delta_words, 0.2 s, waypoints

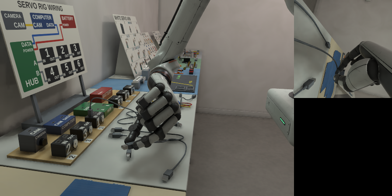R -31 261 563, -68 49 -55, 60 -8 -80, 0, tips 31 52 176, 31 86 177, 8 53 98, -14 52 85, -30 52 80. Base. Camera 344, 0 28 96, 100 -1 0

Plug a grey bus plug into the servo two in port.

R left 14 away 2 tipaway 1 cw 8 tipright 1t500504498i500496499m500500500r500499501l501500500 B500500500
